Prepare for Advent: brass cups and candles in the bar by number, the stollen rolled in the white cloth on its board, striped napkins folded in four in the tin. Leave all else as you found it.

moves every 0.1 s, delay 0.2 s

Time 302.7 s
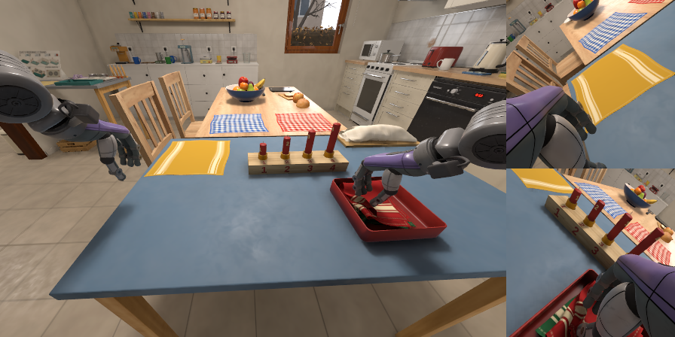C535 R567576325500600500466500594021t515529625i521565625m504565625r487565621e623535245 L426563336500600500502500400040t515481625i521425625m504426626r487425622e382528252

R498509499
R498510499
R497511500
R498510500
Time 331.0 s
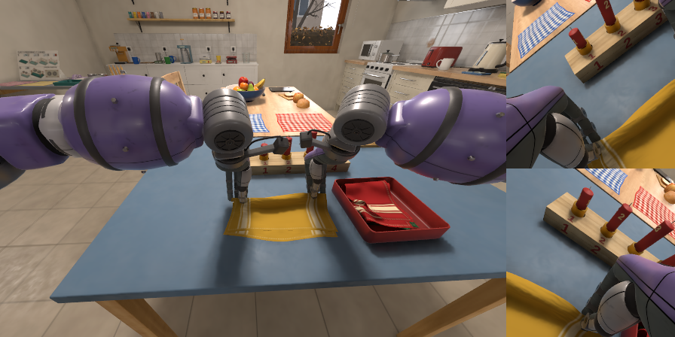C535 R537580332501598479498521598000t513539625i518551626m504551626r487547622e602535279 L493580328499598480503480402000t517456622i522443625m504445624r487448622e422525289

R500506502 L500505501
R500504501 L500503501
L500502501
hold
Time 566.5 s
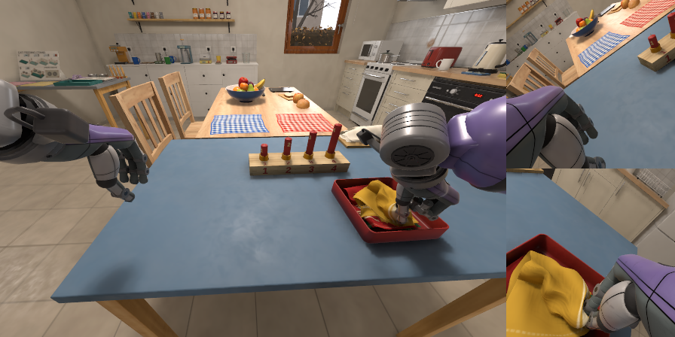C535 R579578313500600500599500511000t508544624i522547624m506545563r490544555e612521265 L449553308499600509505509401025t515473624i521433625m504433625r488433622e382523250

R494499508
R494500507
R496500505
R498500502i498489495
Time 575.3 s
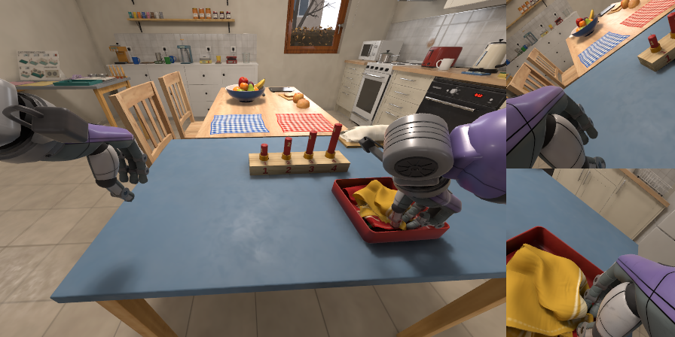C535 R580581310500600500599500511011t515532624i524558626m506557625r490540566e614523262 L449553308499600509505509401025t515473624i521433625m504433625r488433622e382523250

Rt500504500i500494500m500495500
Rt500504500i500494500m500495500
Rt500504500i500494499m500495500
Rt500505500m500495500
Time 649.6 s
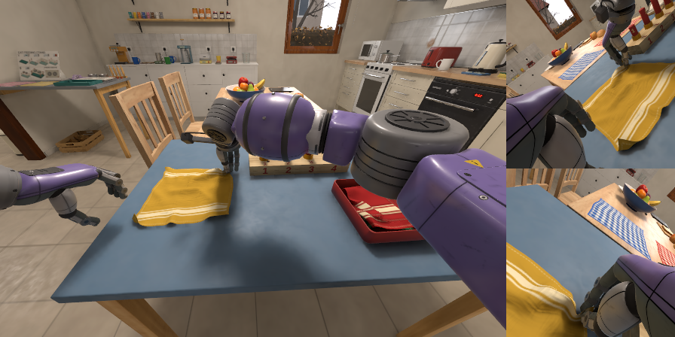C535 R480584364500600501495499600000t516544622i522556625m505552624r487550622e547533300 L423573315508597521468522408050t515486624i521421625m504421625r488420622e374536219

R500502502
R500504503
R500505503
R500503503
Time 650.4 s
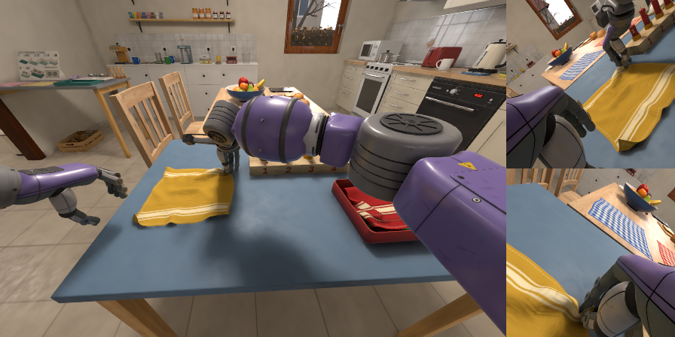C535 R480585365500600501495499600000t515544622i521556626m505552624r487550622e546534300 L423573315508597521467523408050t515486624i521421625m504421625r488420622e374536219

R500501501t502512495i500489495m500499499r500502500
R500501503t501498500i500501499m499509501r499511501
R500501504t500481502i500514500m499519502r500523501
R500500504t500475502i500518500m500517501r501518500
R500500504t500475502i500517500m500515501r501509499
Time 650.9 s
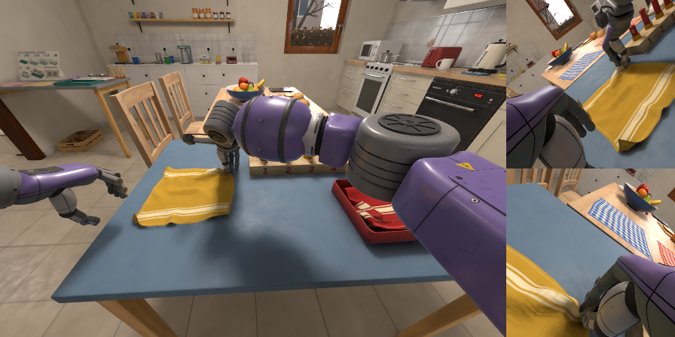C535 R480586366500600501495499600004t515540622i521559625m504560625r487561623e545534300 L423573315508597521467523408050t515486624i521421625m504421625r488420622e374536219

R500500504t500484500i500511499r500506499
R500500505t500490500i500503500m500504500
R500501505t500494500i500499500
R500500504
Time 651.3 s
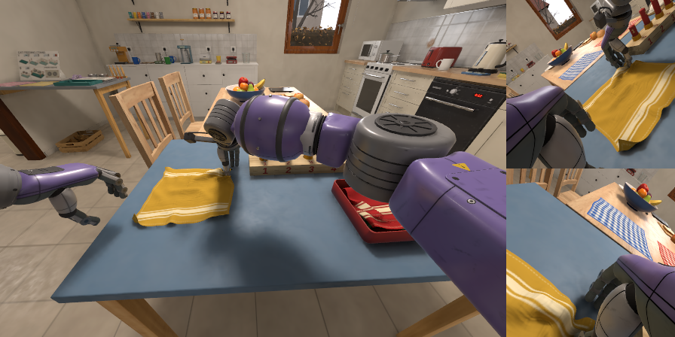C535 R480585368500600501495499600045t515516624i521577625m504575625r488573622e544534300 L423573315508597521467523408050t515486624i521421625m504421625r488420622e374536219

R501500504t500500501
R501501504t500502500
R500501504t500505500
R500501503t500507500
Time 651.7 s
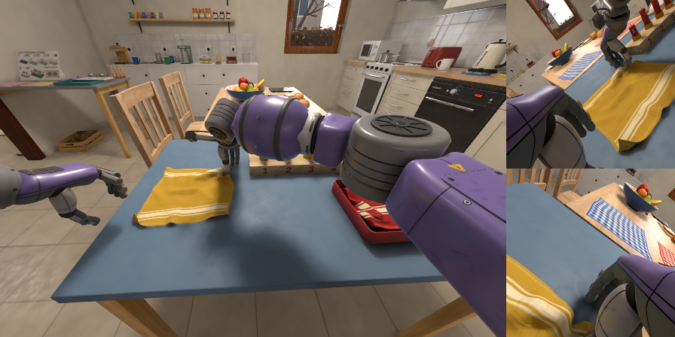C535 R480585370500600501495499600047t515513624i521575625m504574625r487574622e543534300 L423573315508597521467523408050t515486624i521421625m504421625r488420622e374536219

R500500503t500507500
R500497502
R500494501t500504500
R500489500t500501500
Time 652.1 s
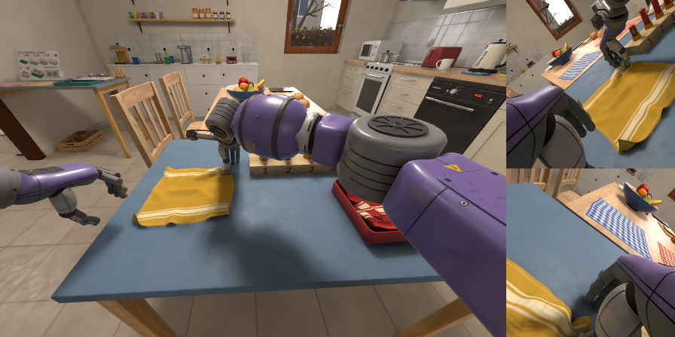C535 R480585371500600501495499600040t515520624i521575625m504574625r487574622e542534300 L423573316508597521467523408050t515486624i521421625m504421625r488420622e374536219

R500485500t500499500
R500481500
R500480500
R500486500
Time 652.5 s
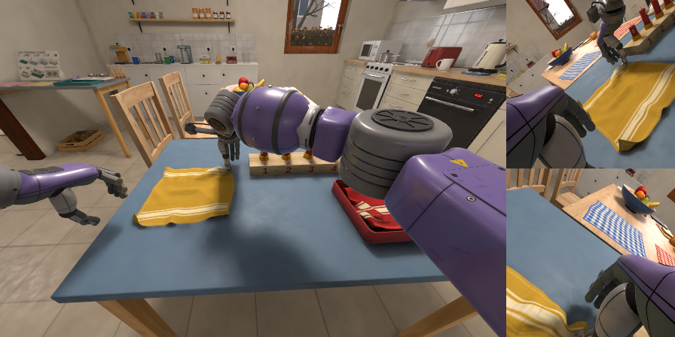C535 R480580371500600501495499600039t515520624i521575625m504574625r487574622e542532300 L423573315508597521467523408050t515486624i521421625m504421625r488420622e374536219

hold
hold
hold
R499498495t500501500r500498500 L501500501t500494500i500505500m500505500r500505500
R499496490t500507499i500497500m500498500 L502499501499500501500t500490500i500510500
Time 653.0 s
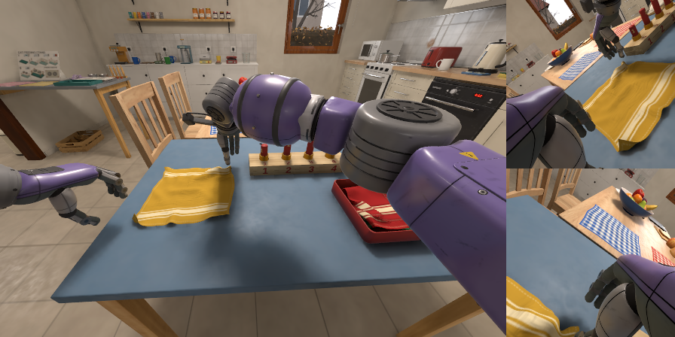C535 R480576371500600501495499600040t515520624i521575625m504574625r487574622e542530299 L423573315508597521467523408050t515486624i521421625m504421625r488420622e374536219

R500492485t500502500i500499500 L503499501498500501500t500494500i500505500m500505500r500505500
R501490480t500505500i500498500 L504498501497500501500t500497500i500504500m500505500r500506500
R500488474t501511498i500493499m500496499 L505498501496501501500t500497500i500502500m500505500
R499488469t500498500i500499500m500499500 L506498501495501502500t500498500i500502500m499500500
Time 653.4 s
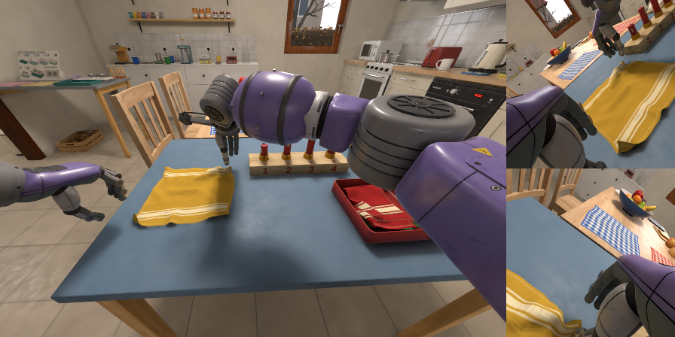C535 R480573365500600501495499600034t515523624i521573625m504573625r487573622e546528299 L424573316507598519467520408036t515479624i521428625m504427625r488427622e374536221

R499491466m500500501 L506499502495501502500t501492498i500505499m500501499
R500493464m500502501 L507499502496501502500t500501500i500499500m500500501
R500497464499498500500 L506499501496501502500t500496500i500502500m500503500
R500500465499497500500 L506499501496501502500t500502501i500499501m500501500
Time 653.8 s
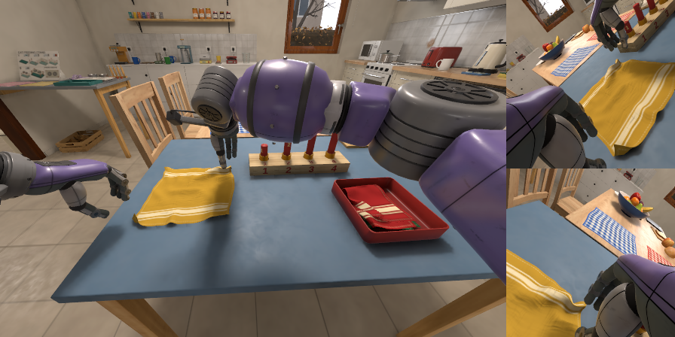C535 R480569351500600502495498600034t515522624i521571625m504572626r487573622e552524299 L427572316504599512465513407028t515474623i521432625m504429625r488430622e374537226

R501504465499497500500 L507500502495501501500t500497500i500502500m500501499
R501506465 L508501502495501501500t500502500i500499500e501496514
R500507467499498500500 L508503502496501502500e502497512
R500507469 L507503502497501502500
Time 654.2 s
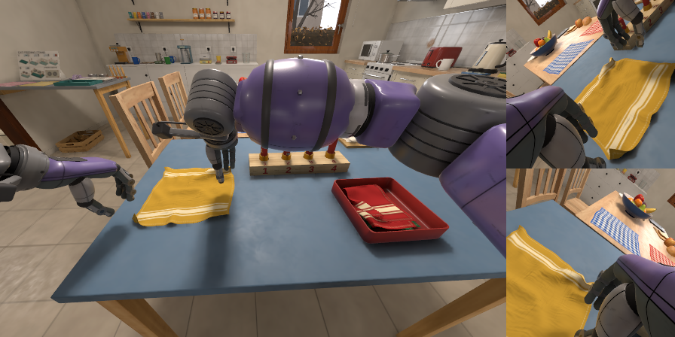C535 R480570337500600501492499600035t515522624i521572625m504573626r487573622e557523298 L430572317503600506464506407027t515474624i521432625m504431625r488430622e375536232

R500506475500498500500 L506505501497501501500
R501505480 L505504501497501501500
R500503485499498500500e501496499 L504504501
R500502489
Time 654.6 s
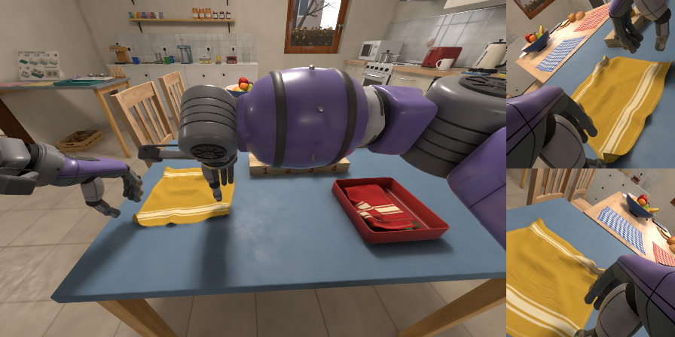C535 R480573326500600502489498599035t515522624i521572625m504573626r487573622e559523298 L432574317500600501462501407030t515476624i521431625m504431625r488430622e376536236

L501502500499500500500
R500501498 L500501500
hold
hold
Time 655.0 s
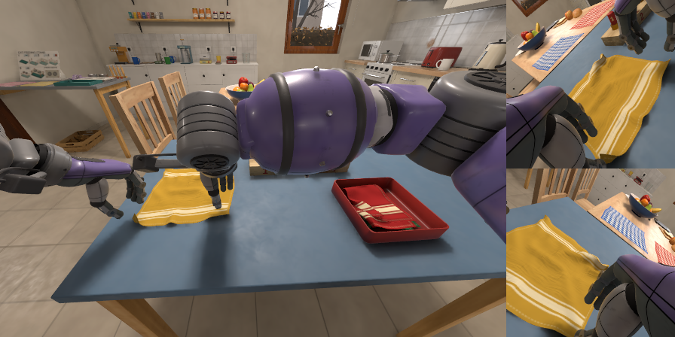C535 R480573323500600501488499599035t515522624i521572625m504573626r487573622e560522298 L433575317500600500462500407030t515476624i521431625m504431625r488430622e376536237

R500507499500501500500t500502501i500498501m500497500r500497500 L500505500
R500513499t500502500i500499500m500499499r500496500 L500511499500501500500
R500516499500502499500t501510498i500495499m500497499 L500514499500502500500
R500514499500503500500t500502500i500498500m500499500 L500512499501502500500
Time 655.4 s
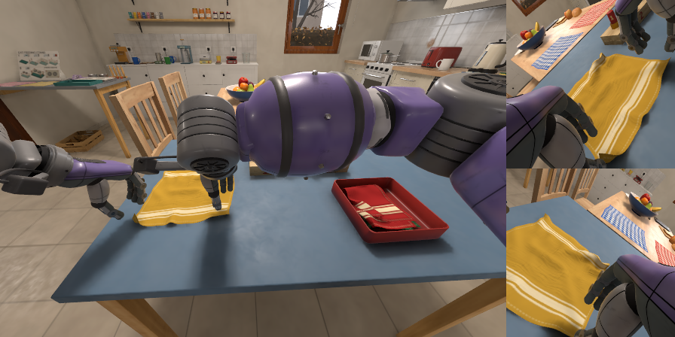C535 R480576323500600500489499599033t515523624i521571626m504571625r487570622e559524298 L433577317500600500462500408030t515476624i521431625m504431625r488430622e376537237

R500513498500504500500t500508499i500495500m500497500 L500511499501503500500
R501513498500503500500t499497501i500500501m500499500 L499510499
R501511498500503500500t500504499i500497499m500498499 L499509500500502500500
R501509499t500496501i500502500m500500501 L500508500
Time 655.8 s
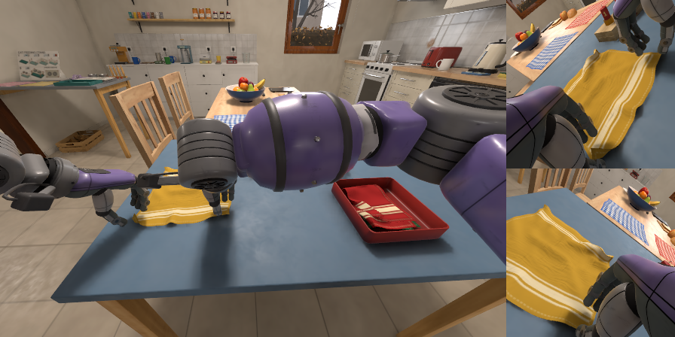C535 R480582322500600500493500600023t515529624i521566625m504569625r487569622e558527299 L433581317500600501458501409030t515476624i521431625m504431625r488430622e376538236

R500508500m500500501 L501507500
R500506500 L500505500
R500504500 L500504500
R500503500
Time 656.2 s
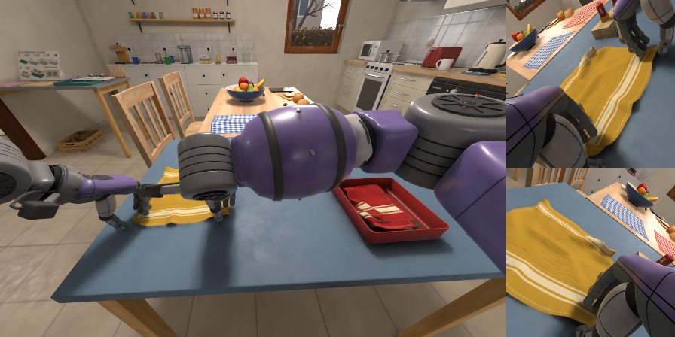C535 R480585322500600500495500600027t515526624i521568625m504568626r487569622e557528299 L433584317500600501458501409030t515476624i521431625m504431625r488430622e376538236

hold
L500500500
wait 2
R500501501t500506500i500495500m500495500r500495500 Lt500496500i500504500m500504500r500506500
R500501502
R500501503t500506500i500495500m500494500r500494500 Li500504500r500506500
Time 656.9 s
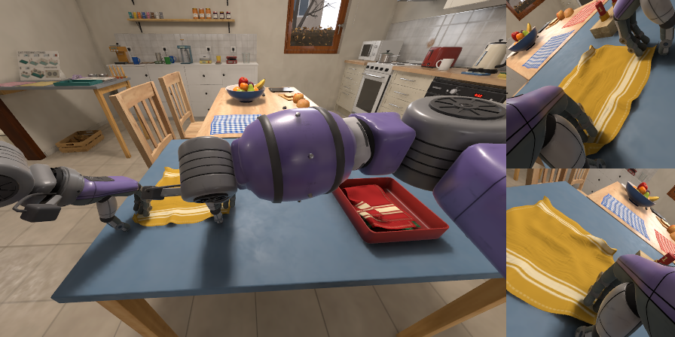C535 R480585322500600500495500600027t515526625i521567625m504567626r487568622e557529299 L432585317500600501458501409029t515475624i521431625m504432625r488431622e376539236

R500501503t500506500i500495500m500494500r500494500 Lt500497500i500504500m500504500r500506500
R500501503t500506500i500495500m500494500r500494500 Lt500497500i500504500r500506500
R500501503t500507500i500495500m500494500r500494500 Lt500497500i500504500m500504500r500506500
R500501503t500507499i500495500m500494500r500494500 Lt500497500i500505500m500504500r500506500
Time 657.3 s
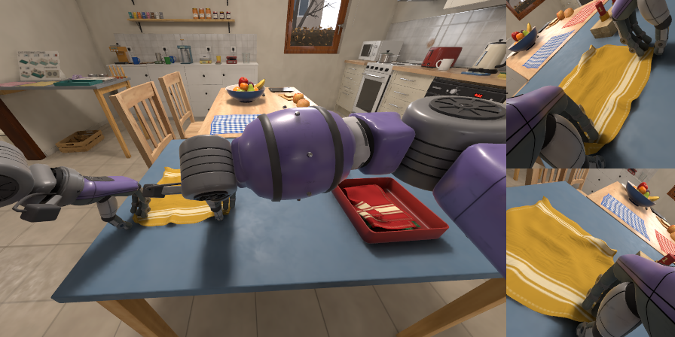C535 R480585323500600500495500600013t515532625i521560625m504559626r487560622e557529299 L432585317500600501458501409019t515471624i521437625m504437625r488440622e376539236

R500501503t500507499i500495500m500494500r500494500 Lt500497500i500505500r500506500
R500501503t500507500i500494500m500494500r500494500 Lt500497500i500505500m500504500r500506499
R500501503t500505500i500494500m500494500r500494500 Lt500496500i500505500m500504500
Rt500508499i500494499m500494499r500495499 Lt500496500i500505500
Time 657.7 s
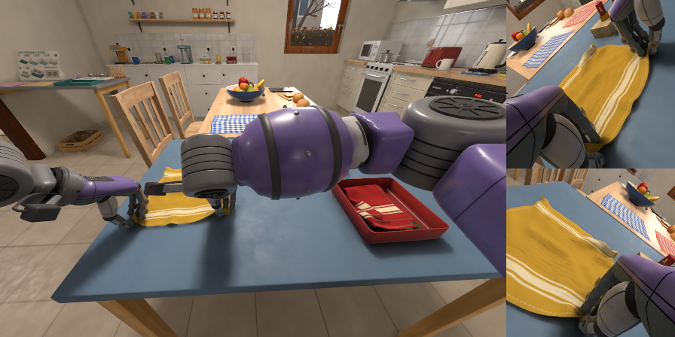C535 R480585324500600500495500600001t515537625i521554626m504553626r487552622e557529299 L432585317500600501458501409010t515467624i521443625m504441625r488447622e376539236

Rt500505499i500495499m500496499 Lt499496500i500505500m500504500r500501500
Rt501513496i499494498m500495497 Lt499496501i500504500m500504501
Rt502521492i499491496m501493496r500499500 Lt500496501m500504501
Rt502527489i498488494m501491495 Lt500495500i500505499m500505500r500503500
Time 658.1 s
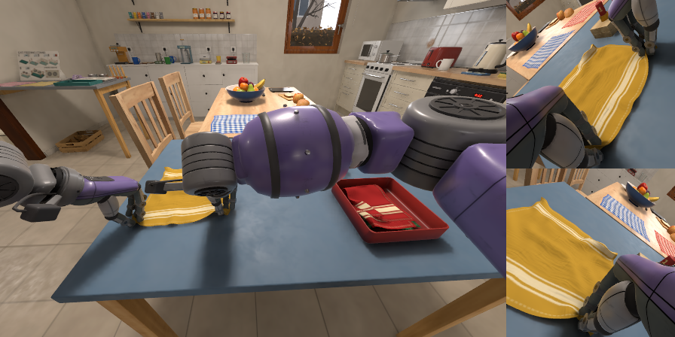C535 R480585325500600501495499600000t515538626i521550626m503551627r487548621e557529299 L432585317500600501458501409001t515463624i521448626m504446625r488449621e376539236

Ri499488495 Lt500492499m500506499r500504500
Lt500492499m500506499
Rt502523491 Lt501489496i499507497m500503498
Lt502481493i498512496m501506497
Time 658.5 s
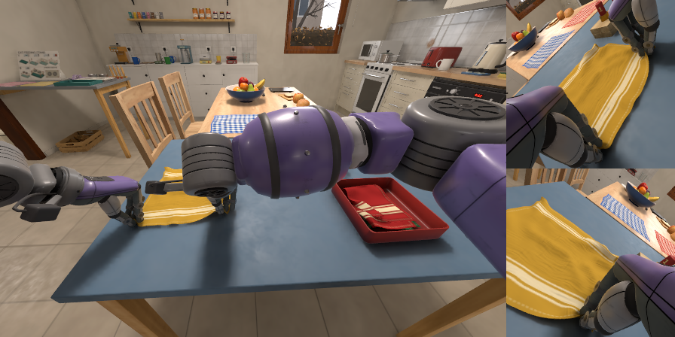C535 R480585325500600500495500600000t515542625i523551626m503548625r487547621e557529299 L432585317500600501458501409000t515462626i522448626m504449626r488453622e376539236

Lt503474489i498516493m501508495
Lt503475490m501508496
hold
Li495510496
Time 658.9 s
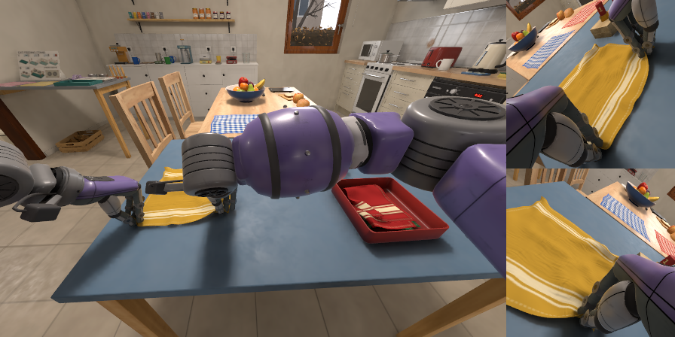C535 R480585325500600500495500600000t515543625i524551626m503548625r487547621e557529299 L432585317500600501458501409000t513457624i525453625m504450626r488453621e376539236

hold
hold
hold
hold
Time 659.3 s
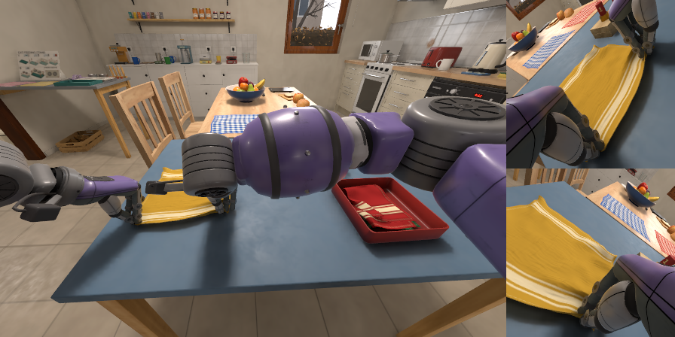C535 R480585325500600500495500600000t515543625i524551626m503548625r487547621e557529299 L432585317500600501458501409000t513457624i523453624m504450626r488453621e376539236

R500499500 L500499500
R500497499 L500497499500499500500
R500494497 L500495499500497500500
R500491496 L500493498500496500500
R500490493 L500492496500495500500
R501492490 L500491493500494500500
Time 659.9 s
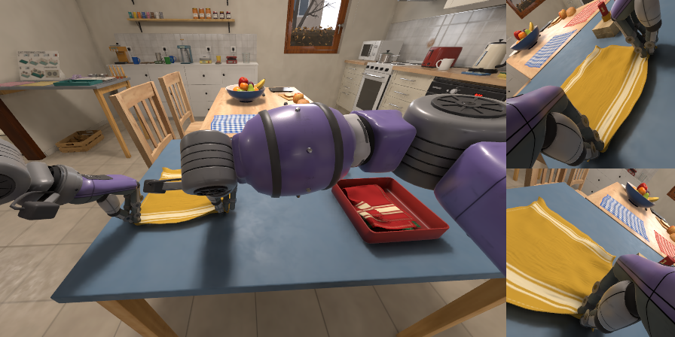C535 R480583324500600501495499600000t515543625i524551626m503548625r487547621e558528299 L433583316500600501461501408000t513456624i523453624m504450626r488453621e376538235

R501494487 L501493491500493500500
R501495486 L501495490500492500500
R501496486 L501497489500492500500
R501497486 L501497489500493500500
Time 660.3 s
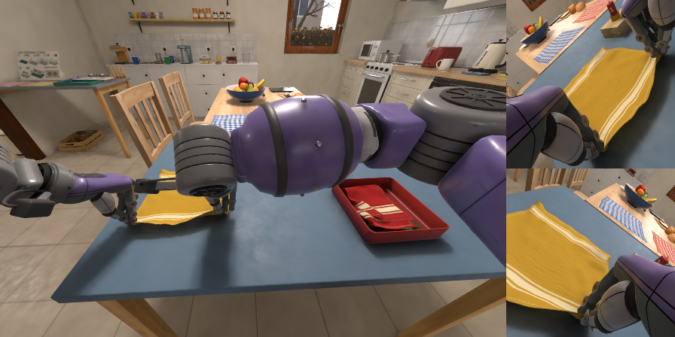C535 R481580319500600501495499600000t515543625i524551626m503548625r487547621e558526299 L433580313500600501470501405000t513456624i523453625m504450626r488453621e375537233

R501497486 L500497489500493500500
R501497487 L500498490500494500500
R500497490 L500498491500495500500
R500498492 L501498493500496500500
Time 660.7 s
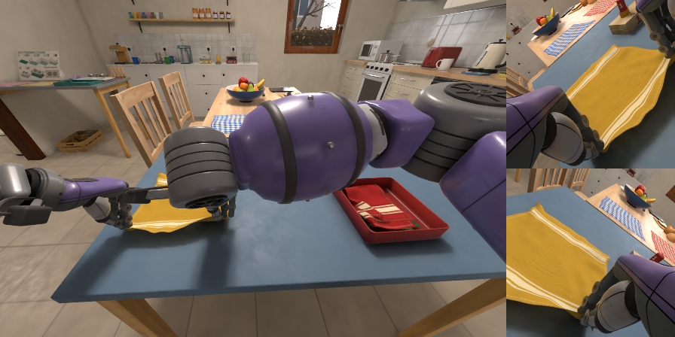C535 R481579313500600501495499600000t515543625i524551626m503548625r487547621e558525298 L433579308500600501479501402000t513456624i523453625m504450626r488453621e375537230

R500499494 L500499495500497500500
R500499495 L501499496499498500500
L500500498i496510495
R500500499
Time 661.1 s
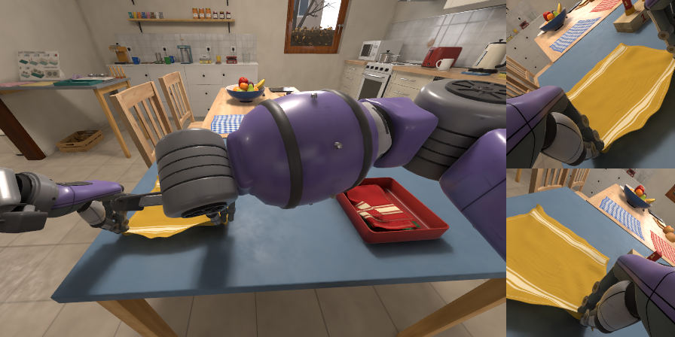C535 R481578311500600501495499600000t515543625i524551626m503548625r487547621e557524298 L433578306500600501483501401000t513456624i523453625m504450626r488453621e374537229

hold
L500500500t506480492i501513495
hold
hold
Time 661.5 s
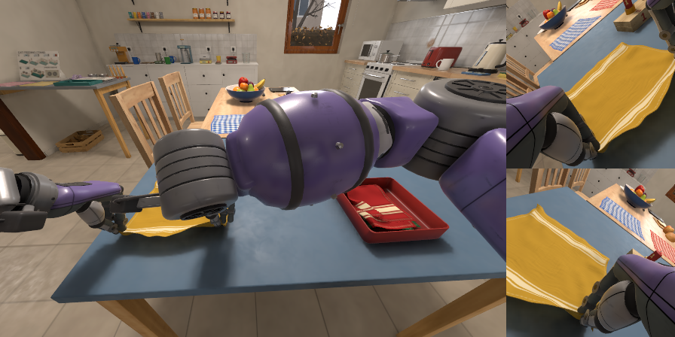C535 R481578310500600501495499600000t515543625i524551626m503548625r487547621e557524298 L433578306500600500484500401000t510456624i519451625m503449626r488453621e374537229

hold
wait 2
R500497502 L500497502501499500500
R500493503 L500493504500498500500
R500489505 L500489506500497500500
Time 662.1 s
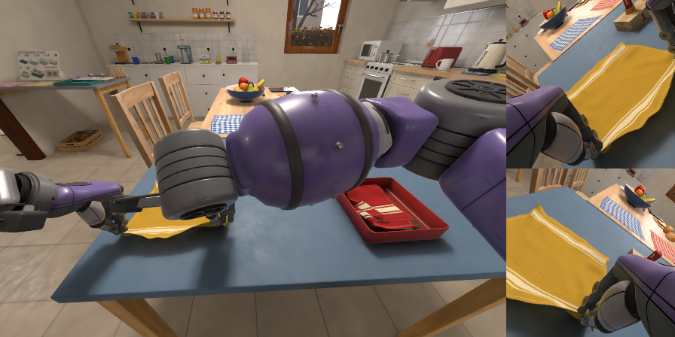C535 R481578311500600500495500600000t515543625i524551626m503548625r487547621e557524298 L433578306500600500484501401000t512456624i521452625m504449626r488453621e375537229

R500487507 L500487508500497500500
R500486510 L500485511500497500500
R500484512 L499484514499496500500
R500484515499500500500 L499484517499495500500
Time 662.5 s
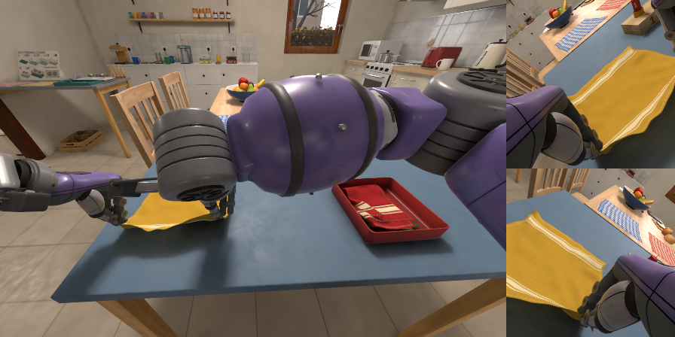C535 R481573313500600500495500600000t515543625i524551626m503548625r487547621e558522298 L433573309500600500488500401000t512456624i522452625m504449626r488453621e375536233

R500486517498500500500 L499486518498494500500e505493520
R500488518498500500500 L499489519498493500500
R499490519498500500500 L499490521498493500500
R499493520498500500500 L499493522498494500500
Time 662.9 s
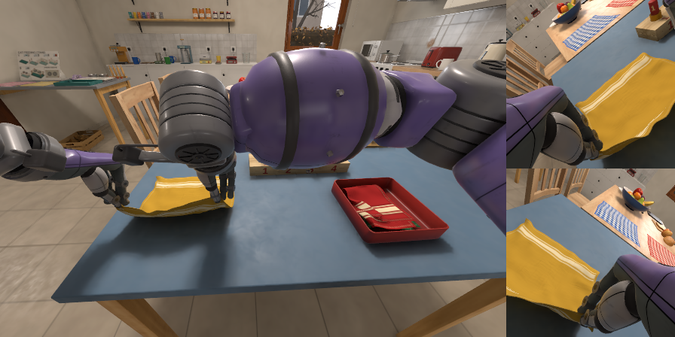C535 R481567320500600498495502600000t515543625i524551626m503548625r487547621e558519297 L433567316500600498496498400000t512456624i522452625m504449626r488453621e378534242

R499495521498500500500 L499494522498494500500
R499497522497500500500 L499496523497494501500
R499499522497500500500 L499499523497494500500
R499501522497500500500 L498502523497494500500
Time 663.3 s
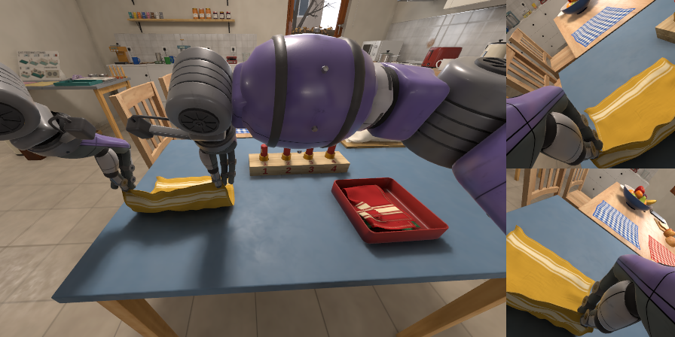C535 R481565328500600494495506600000t515543625i524551626m503548625r487547621e558520298 L432565325501600494505494400000t512456624i522452625m504450626r488453621e381533251

R499503521497500500500 L498504522497494500500
R499505521497500500500 L499505523497494500500
R499507521497501499500 L499506523497494500500e511496517
R499508521497500499500 L499508522497495500500e511497516
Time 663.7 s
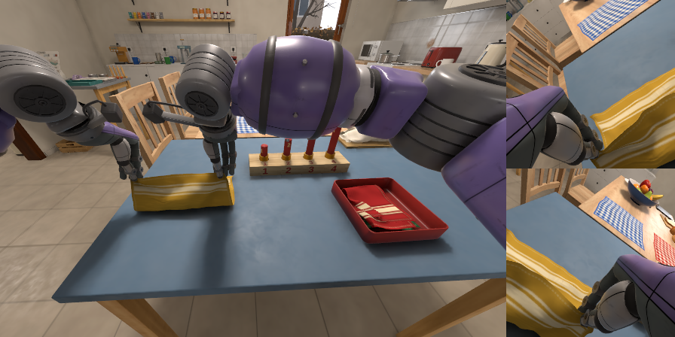C535 R480566337500599489495511599000t515543625i524551626m503548625r487547621e555521298 L432566335502599489513489401000t512456624i522452625m504450626r488453621e386533260

R498509520497500500500 L498508521497495499500
R499510519497500500500 L499511521497495499500
R499511518496500500500 L499511520497495499500
R500512518496500500500 L499512519497496500500
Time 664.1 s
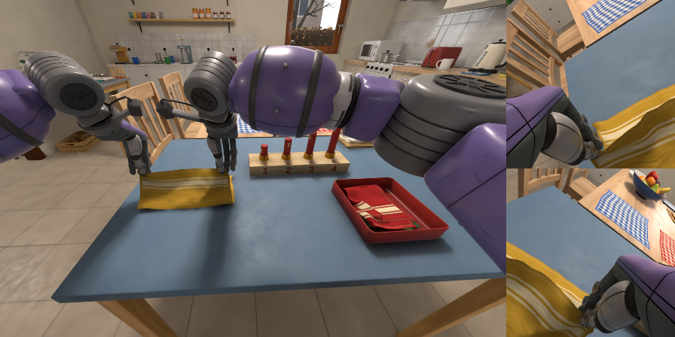C535 R480569345501599485495515599000t515543625i524551626m503548625r487547621e551524299 L431569343504599484520484403000t512456624i522452625m504450626r488453621e391533267

R499513517497500500500 L499512518497496500500
R499511515498500500500 L499512516497496499500
R499509512498500500500 L499510513498497499500
R500507509 L499507510499498500500
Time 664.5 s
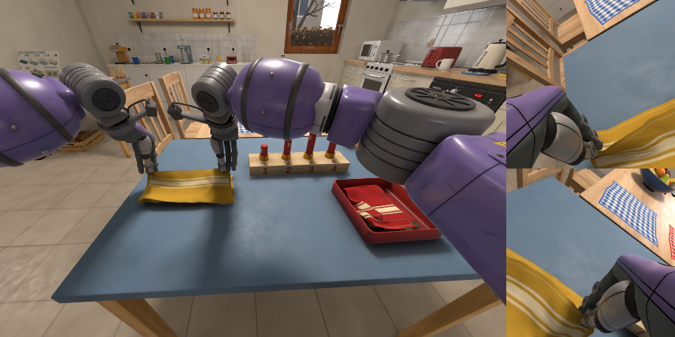C535 R479574352501598479495521598000t515543625i524551626m503548625r487547621e546527299 L431574350505598480526479406000t512456624i522452625m504450626r488453621e396534273

R500505506499500500500 L500505507499498500500
R500503504 L499503504
hold
hold
